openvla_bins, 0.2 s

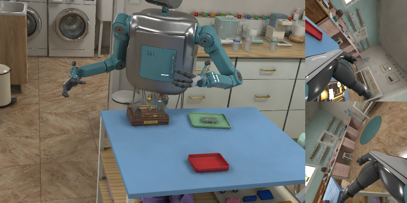R -431 -74 2229, 60 26 -76, -74 54 -40, 96, tips 15 -12 123, 21 106 124, 4 106 125. L 112 -124 1947, -95 -28 -10, 6 -53 85, 96, tips 15 11 123, 24 -103 125, 7 -105 125. Base. Camera 1680, 9 -92 -39

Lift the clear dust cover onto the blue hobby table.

128 128 128 128 128 128 255 128 128 128 128 128 128 128 128 128 120 125 124 115 151 108 204 128 121 128 128 134 128 128 134 129 128 128 128
